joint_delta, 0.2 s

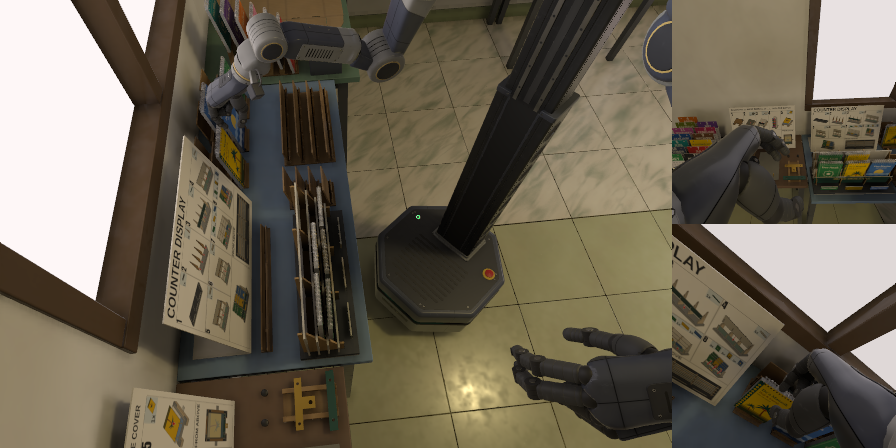R joints 56 23 -34 95 1 -78 19, 485 -439 1038, 0 0 -100, 78 -62 0, 10, tips 15 29 124, 15 65 126, 6 44 74, -10 40 65, -21 39 59. L joints 59 68 -43 73 94 -91 -4, 531 308 1286, -13 -55 -83, -93 34 -9, 57, tips 15 -11 124, 24 -82 125, 6 -83 125, -10 -40 66, -22 -39 60. Torso joints 769. Base. Camera 768 221 1750, -33 -36 -87, -72 69 -1

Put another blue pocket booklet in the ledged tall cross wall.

R558541511443562524433500t500500500i500500500m500500499r500500500l500500500 L500500500500500500500501t500500500m500500500l500500500 B500500500
